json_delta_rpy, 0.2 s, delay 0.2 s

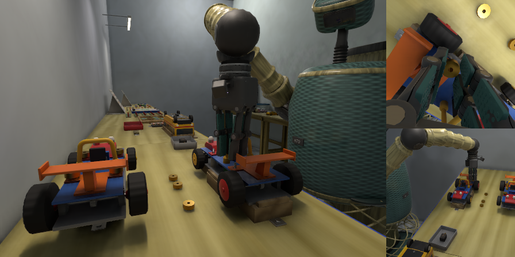R 586 273 125, 1 0 -100, 49 -87 1, 20. Camera 758 681 246, -21 -96 -18, -98 21 0

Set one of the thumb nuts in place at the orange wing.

{"arm": {"position": {"x": -3.7, "y": -1.3, "z": -1.7}, "grip": 0.10}}
